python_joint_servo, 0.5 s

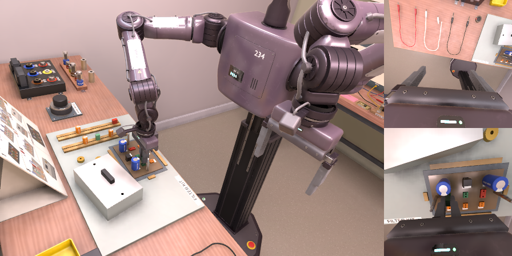R joints 86 39 -111 108 -68 -10 164, 410 -150 54, 0 0 -100, -11 -99 0, 11. L joints -11 141 23 102 -81 50 123, 432 341 428, 0 0 -100, 0 -100 0, 110. Torso joints 789. Base. Camera 870 486 789, -59 -55 -59, -74 65 14
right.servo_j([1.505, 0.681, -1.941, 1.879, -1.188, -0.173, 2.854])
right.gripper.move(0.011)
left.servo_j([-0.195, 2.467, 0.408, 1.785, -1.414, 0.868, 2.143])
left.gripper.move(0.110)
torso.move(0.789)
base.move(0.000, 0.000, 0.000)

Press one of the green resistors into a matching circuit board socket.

right.servo_j([1.477, 0.679, -1.952, 1.858, -1.163, -0.192, 2.833])
right.gripper.move(0.000)
left.servo_j([-0.200, 2.470, 0.409, 1.780, -1.413, 0.869, 2.143])
